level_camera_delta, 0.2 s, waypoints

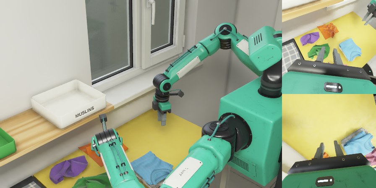R 99 952 1420, 1 100 0, 34 -1 -94, 34. L -135 847 1087, -10 68 73, 100 7 7, 28. Base. Camera 1907, 0 49 87, 100 0 0

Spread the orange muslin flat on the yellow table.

R490505499501492501500 L515522517490508512500 B500500500
